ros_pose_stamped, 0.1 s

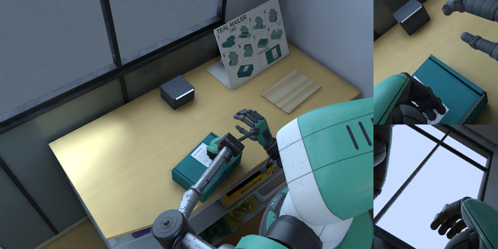R 400 -322 166, 98 -8 -21, 21 -1 98, 42, tips 15 19 124, 21 75 125, 4 75 125, -12 76 121, -27 78 110. L 368 -191 108, -20 -6 -98, -90 41 16, 9, tips 13 -34 124, 23 -58 127, 4 -58 125, -13 -57 122, -28 -59 109. Base. Camera 52 464 1205, 38 -50 -78, -80 -60 0
right_pose: {position: {x: 0.4004, y: -0.3221, z: 0.1664}, orientation: {x: 0.569, y: 0.529, z: 0.427, w: 0.464}}
right_gripper: {position: 0.0417}
right_thumb: {thumb_x: 0.0148, thumb_y: 0.0186, thumb_z: 0.1244}
right_index: {index_x: 0.0210, index_y: 0.0751, index_z: 0.1252}
right_middle: {middle_x: 0.0039, middle_y: 0.0754, middle_z: 0.1250}
right_ring: {ring_x: -0.0124, ring_y: 0.0757, ring_z: 0.1214}
right_little: {little_x: -0.0271, little_y: 0.0775, little_z: 0.1096}
left_pose: {position: {x: 0.3681, y: -0.1914, z: 0.1078}, orientation: {x: 0.541, y: -0.835, z: -0.028, w: 0.101}}
left_gripper: {position: 0.0085}
left_thumb: {thumb_x: 0.0131, thumb_y: -0.0342, thumb_z: 0.1235}
left_index: {index_x: 0.0229, index_y: -0.0576, index_z: 0.1265}
left_middle: {middle_x: 0.0038, middle_y: -0.0577, middle_z: 0.1249}
left_ring: {ring_x: -0.0125, ring_y: -0.0574, ring_z: 0.1216}
left_little: {little_x: -0.0279, little_y: -0.0586, little_z: 0.1094}
base: {forward: 0.0000, left: 0.0000, turn_left: 0.000}

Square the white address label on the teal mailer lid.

right_pose: {position: {x: 0.4005, y: -0.3222, z: 0.1662}, orientation: {x: 0.569, y: 0.529, z: 0.427, w: 0.464}}
right_gripper: {position: 0.0418}
right_thumb: {thumb_x: 0.0149, thumb_y: 0.0183, thumb_z: 0.1244}
right_index: {index_x: 0.0210, index_y: 0.0752, index_z: 0.1251}
right_middle: {middle_x: 0.0039, middle_y: 0.0754, middle_z: 0.1249}
right_ring: {ring_x: -0.0123, ring_y: 0.0758, ring_z: 0.1213}
right_little: {little_x: -0.0271, little_y: 0.0777, little_z: 0.1095}
left_pose: {position: {x: 0.3670, y: -0.1799, z: 0.1225}, orientation: {x: 0.541, y: -0.835, z: -0.028, w: 0.101}}
left_gripper: {position: 0.0146}
left_thumb: {thumb_x: 0.0141, thumb_y: -0.0322, thumb_z: 0.1235}
left_index: {index_x: 0.0228, index_y: -0.0624, index_z: 0.1256}
left_middle: {middle_x: 0.0038, middle_y: -0.0611, middle_z: 0.1252}
left_ring: {ring_x: -0.0125, ring_y: -0.0604, ring_z: 0.1216}
left_little: {little_x: -0.0279, little_y: -0.0632, little_z: 0.1094}
base: {forward: 0.0000, left: -0.0002, turn_left: 0.000}
